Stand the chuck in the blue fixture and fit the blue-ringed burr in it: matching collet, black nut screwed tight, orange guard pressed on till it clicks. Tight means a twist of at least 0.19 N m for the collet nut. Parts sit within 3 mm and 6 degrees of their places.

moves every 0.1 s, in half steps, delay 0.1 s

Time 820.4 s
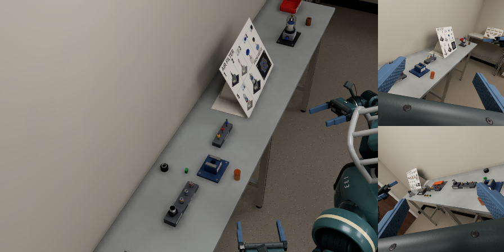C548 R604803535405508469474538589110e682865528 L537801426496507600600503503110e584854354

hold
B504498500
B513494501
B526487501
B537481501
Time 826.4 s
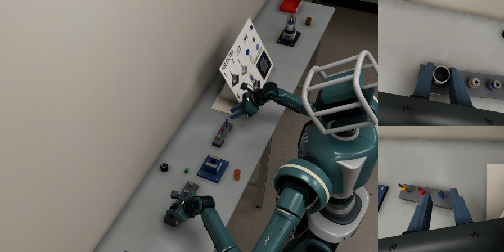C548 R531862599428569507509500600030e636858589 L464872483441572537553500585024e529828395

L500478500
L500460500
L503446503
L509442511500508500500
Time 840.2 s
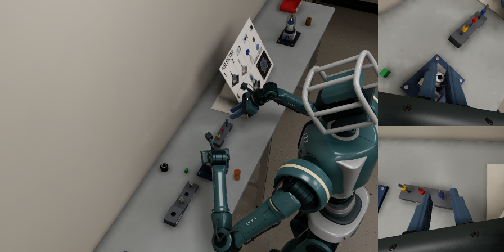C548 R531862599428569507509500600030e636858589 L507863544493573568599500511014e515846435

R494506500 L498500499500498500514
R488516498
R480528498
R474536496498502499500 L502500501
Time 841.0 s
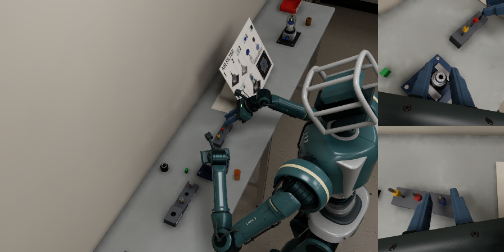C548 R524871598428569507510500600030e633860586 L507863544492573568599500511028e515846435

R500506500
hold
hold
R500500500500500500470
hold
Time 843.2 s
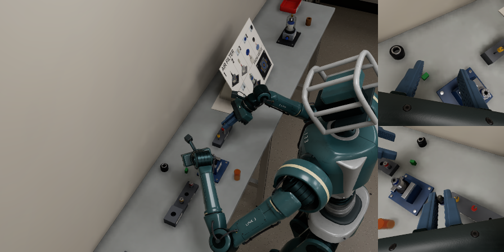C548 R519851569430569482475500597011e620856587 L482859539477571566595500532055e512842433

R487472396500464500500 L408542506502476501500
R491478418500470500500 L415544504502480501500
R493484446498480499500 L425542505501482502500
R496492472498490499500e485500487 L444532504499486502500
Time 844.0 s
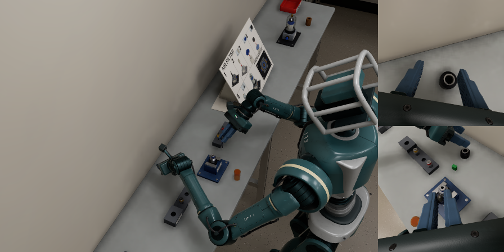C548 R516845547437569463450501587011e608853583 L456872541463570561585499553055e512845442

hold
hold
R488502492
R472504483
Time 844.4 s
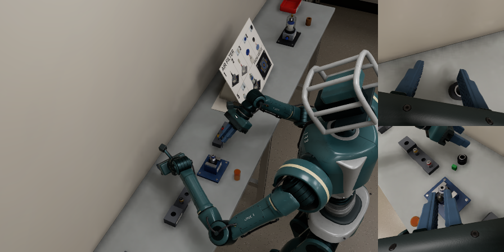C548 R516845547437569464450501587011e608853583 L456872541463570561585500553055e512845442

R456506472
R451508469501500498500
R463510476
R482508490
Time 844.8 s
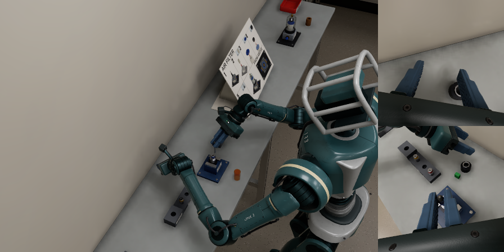C548 R507847541438570463450501586011e601850580 L456872541463570561585500553055e512845442

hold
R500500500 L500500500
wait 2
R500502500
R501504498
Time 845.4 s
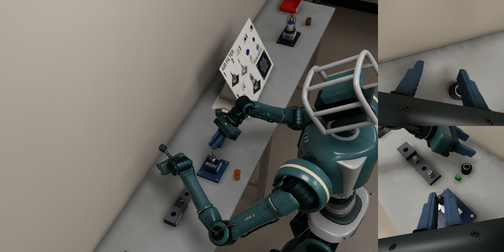C548 R506848541438570464450501587011e599850578 L456872541463570561585500553055e512845442

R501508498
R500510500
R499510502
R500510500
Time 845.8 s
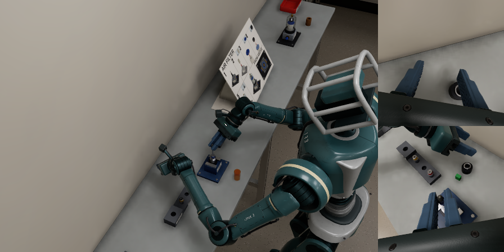C548 R506849541438570464450501587011e600851578 L456872541463570561585500553055e512845442

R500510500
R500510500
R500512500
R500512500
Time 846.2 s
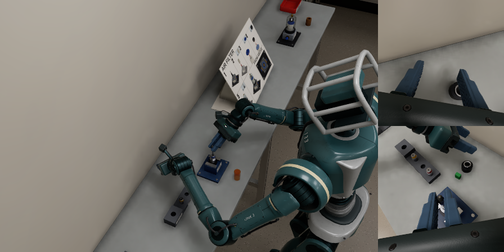C548 R506851541438570464450501587011e601852578 L456872541463570561585500553055e512845442

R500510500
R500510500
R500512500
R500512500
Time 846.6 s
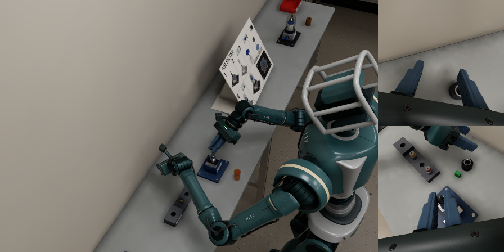C548 R506854541438570464450501587011e602853578 L456872541463570561585500553055e512845442

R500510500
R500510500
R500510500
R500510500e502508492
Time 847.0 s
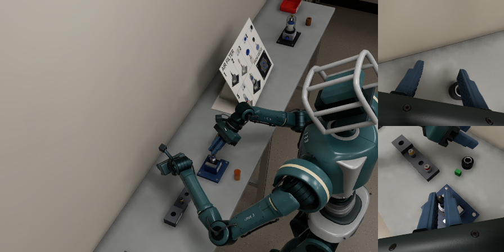C548 R506856541438570463450501587011e603853578 L456872541463570561585500553055e512845442

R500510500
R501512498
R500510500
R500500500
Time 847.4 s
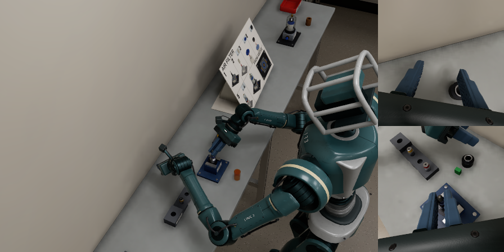C548 R506859541438570464450501587011e604855577 L456872541463570561585500553055e512845442

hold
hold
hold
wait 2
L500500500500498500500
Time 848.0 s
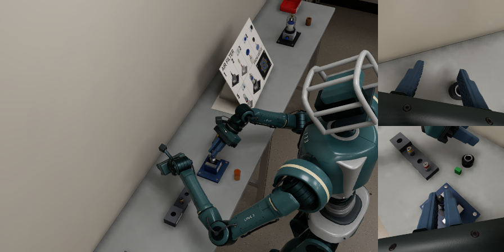C548 R506859541438570464450501587011e604855577 L456872541463570561585500553055e512845442

L502502501498492493500
L506502502496482486500
L508504502492470479500
L512506502489460474500
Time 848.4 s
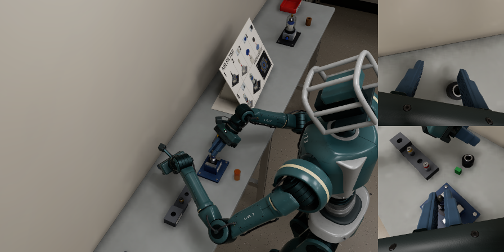C548 R506859541438570464450501587011e604855577 L457872541462574555579495561055e512845444

L514506502488456471500
L514506502488456469500
L516504503488456469500
L516504501486456469500
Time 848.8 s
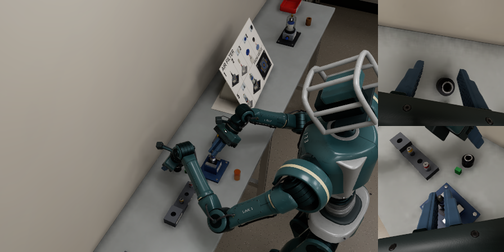C548 R506859541438570464450501587011e604855577 L460873541465586536553487584055e512845455

L518506503486456469500e489476551
L518504503488456469500e483464543
L518502503488456469500e483462541
L520502504488456469500e485460542
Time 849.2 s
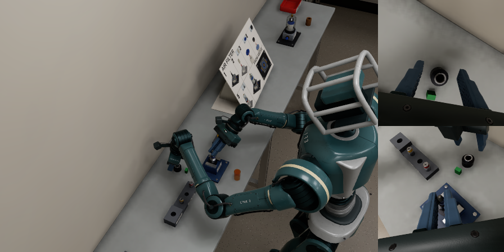C548 R506858541438570464450501587011e604855577 L464874542477596517518487598055e509840466

L520502504488456469500e493466544
L518502503488458471500e501472546
L517502505490466476500e500476535
L511500503494476484500e496478522
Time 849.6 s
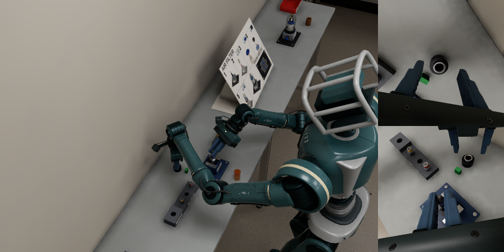C548 R506859541438570463450501587011e604855577 L468875543497600502481497598055e508831478

L504500501496488493500e497486510
L502500501499496498500
hold
hold
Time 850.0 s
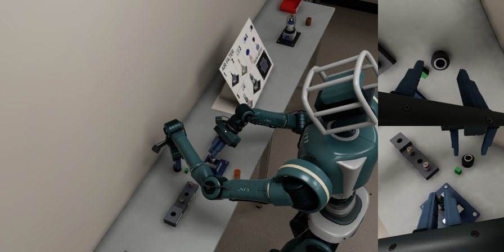C548 R506859541438570464450501587011e604855577 L469874543500600500475500597055e507830479

R500500500500500500514 L498514499
L496528499
L499540498
L499544498
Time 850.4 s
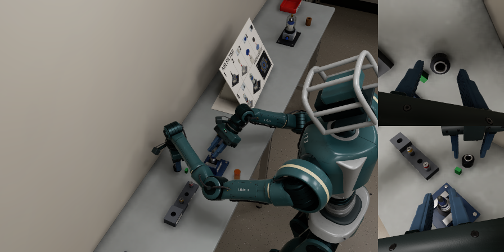C548 R506859541438570464450501587025e604855577 L469879543500600501476500597055e508830479

L498536499
L500522500
L500510500
hold
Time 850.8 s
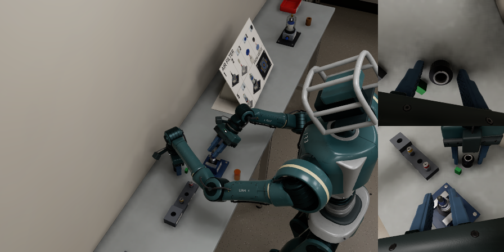C548 R506859541438570464450501587025e604855577 L469885542500600501476500597055e509833479

hold
L500498500499500502460
L500498500499500502460
L500500500500500500460
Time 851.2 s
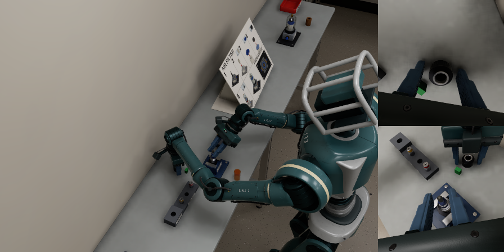C548 R506859541438570464450501587025e604855577 L469885542499600500476500597043e509833479

L500500500500500500460
L500500500500500500465
hold
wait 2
R504494501 L500486500500498500500
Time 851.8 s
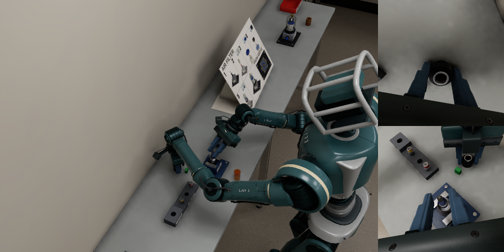C548 R506859541438570464450501587025e604855577 L469885542500600500476500597034e509833479

R507484504 L500468500500496500500
R514464508 L500438500500488500500
R525446514 L502414501501480498500
R542442525502502501500 L506400500501476498500
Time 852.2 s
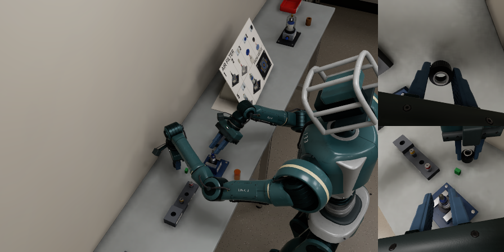C548 R508853542438570463450501587025e604854578 L468876542499600500469499595034e508831478

R558448536504504501500 L515400498498472499500e480456490
R574464545504506499500 L542418498498466499500e477460479
R585480551506508500500 L572440497501460498500e480474469
R590488554508508502500e572512532 L591456496501458498500e483482468
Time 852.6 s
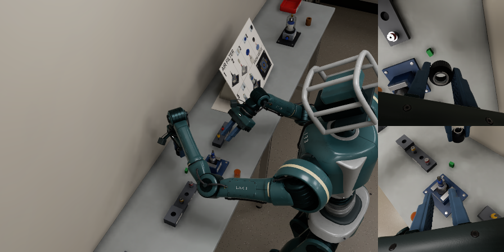C548 R522843550436570468453498588025e609852585 L475856542499600501447499585034e503823476

R591490552508508502500e576510531 L602464495499458498500e485480475
R589490552508508500500e578502532 L606474496499460498500e487478479
R581490550508506500500e575498527 L604484496499464496500e489476486
R560494537506504502500e559496518 L583494496499472496500e492478491
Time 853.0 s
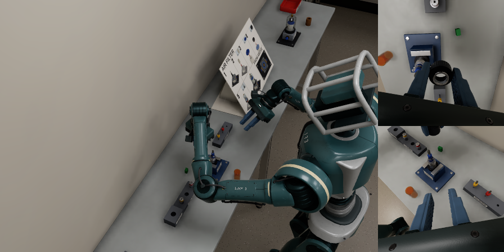C548 R542840562433571476459492591025e626854593 L497849541499600501424499565034e500818470

R537498524502504501500 L555498498499482498500e495482496
R517500512 L529500500501492498500e498492499
Le499496502
hold
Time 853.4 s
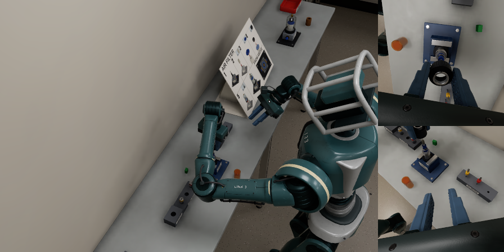C548 R549839566432571479461490592025e636853595 L507848541500600500417500556034e499815469

hold
L500506500
L499514502498500499500e498492499
L498524501e497488497
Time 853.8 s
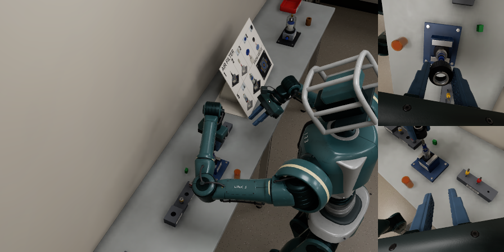C548 R549839566433571479461490592025e636853595 L507849541500600500417500556034e499815469

L498532499498500501500e499498498
L500542500
L500544500
L498532499
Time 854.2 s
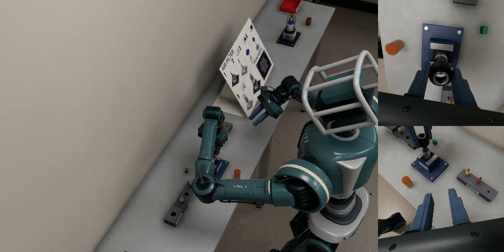C548 R549839566433571479461490592025e635853595 L507858541499600498417500556034e499816468

L500518500
L500508500
hold
hold
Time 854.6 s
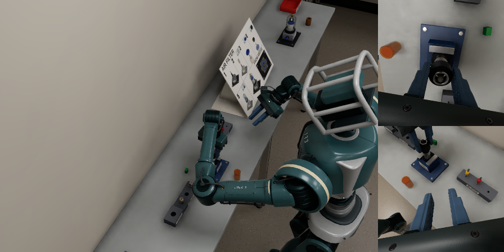C548 R549839566433571479461490592025e635853595 L507861541499600499417500556034e499817468

hold
L500502500
L500506500
L500510500
L500510500
L500510500
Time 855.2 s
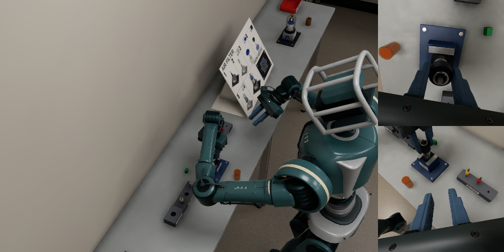C548 R549839566433571479461490592025e635853595 L507862541499600499417500556034e499818467

L500510500
L500510500
L501510498
L501508498
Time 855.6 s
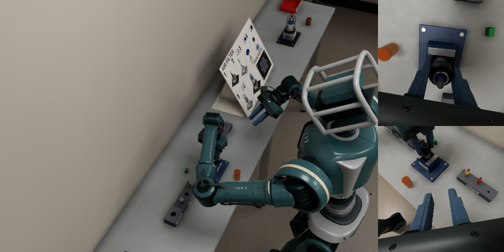C548 R549839566433571479461490592025e635853595 L507865541499600499417500556034e499819467

L500504500
hold
hold
L500502500498548499500
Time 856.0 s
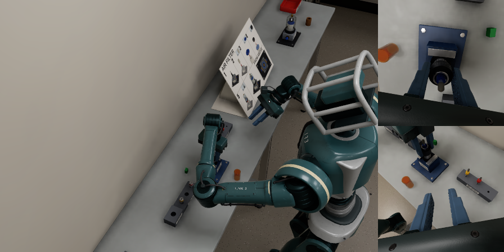C548 R549839566433571479461490592025e635853595 L507865541499600499417500556034e499819467

L500502500498596499500
L500502500501612498500
L500504500501614498500
L501502498498614499500
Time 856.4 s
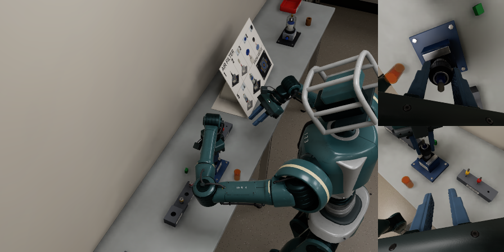C548 R549839566433571479461490592025e635853595 L506865541500600499470500595034e499816467

L501502498498614501500
L501502498498614499500
L501502498498614499500
L501502498500614500500
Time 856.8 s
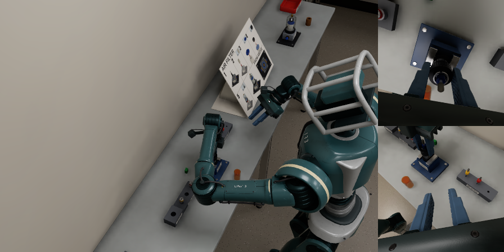C548 R549839566433571479461490592025e635853595 L507866541500600499553501585034e498814467

L501502498500614500500
L499502498498614501500
L499502498498614501500
L499502498500614500500
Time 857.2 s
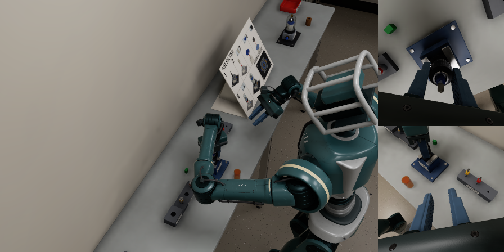C548 R549839566433571479461490592025e635853595 L507866541500600499597500525034e498812467

L499502498500614500500
L499502498499614502500
L497502497499614502500
L497502497500612500500
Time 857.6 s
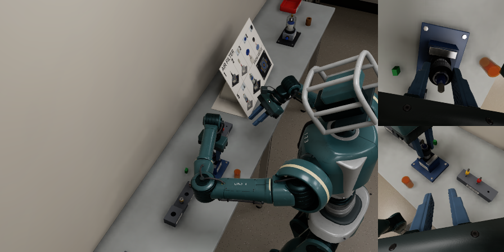C548 R549839566433571479461490592025e635853595 L507866541500600499582499443034e497810467

L496502499500614500500
L496502499499614502500
L496502499499612502500
L498502499500612500500
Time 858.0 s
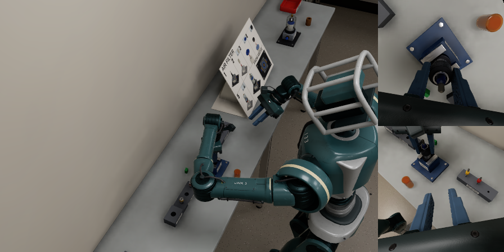C548 R549839566433571479461490592025e635853595 L507866541500600499510499400034e497809467

L498502499500614500500
L498502499500614500500
L498502501500614500500
L498502501500614500500
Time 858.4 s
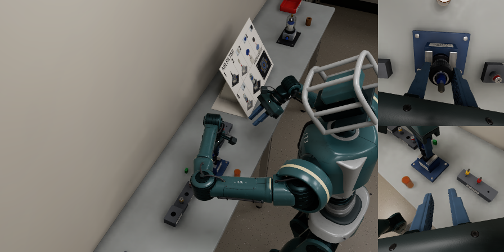C548 R549839566433571479461490592025e635853595 L507866541499600499431499427034e497807467

L499502502501606498500e499490502
L500502500501566498500
L500502500500524500500
L500502500500504500500
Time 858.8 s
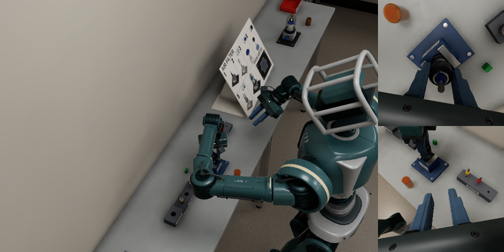C548 R549839566433571479461490592025e636853595 L507866541500600499401500490034e497805467

hold
L500504500500500500510
L500504500500498500509
hold
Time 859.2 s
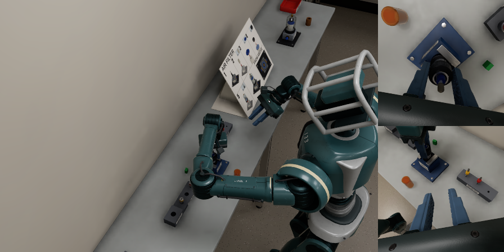C548 R549839566433571479461490592025e636853595 L506866541499600499400499492040e497806467

L501498502500494500500
L500498500500484500500
L500498500500446500500
L500500500500406500500
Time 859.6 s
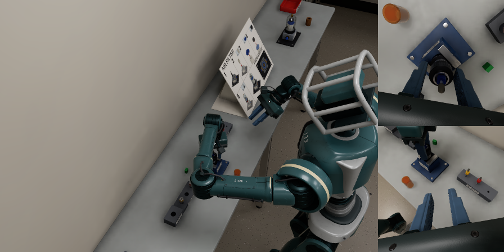C548 R549839566433571479461490592025e636853595 L507866541499600499402499481043e497806467

L500500500500388500500
L500500500500386500500
L500500500500386500500
L500500500500386500500
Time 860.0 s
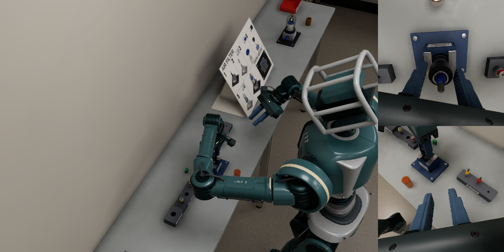C548 R549839566433571479461490592025e636853595 L507866541500600499439499421043e497807467

L500500500500386500500
L500500500500386500500
L500500500500386500500
L500500500500386500500
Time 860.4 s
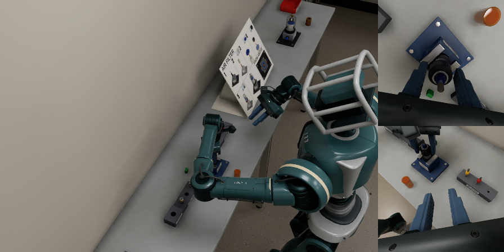C548 R549839566433571479461490592025e636853595 L507866541500600499522499402043e497809467

L500502500499386502500
L500500500499386502500
L500500500500384500500
L500500500500386500500
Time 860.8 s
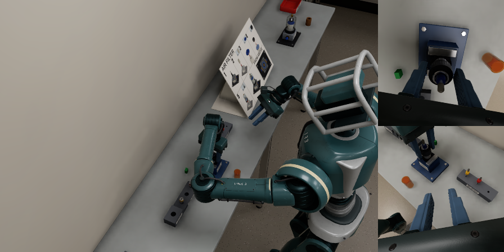C548 R549839566433571479461490592025e636853595 L507866541499600499589500454043e498811467

L500500500500386500500e500502500
L499500502500386500500
L498500499500384500500
L500500500499384502500
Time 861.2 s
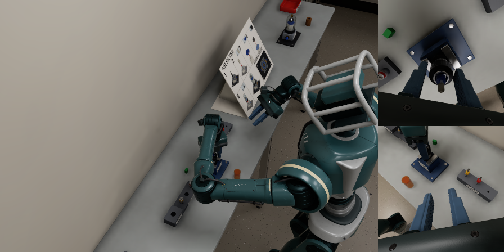C548 R549839566433571479461490592025e636853595 L507866541500600499588501548043e498813467

L500500500499386502500
L500500500500386500500
L500500500500386500500
L500500500500386500500
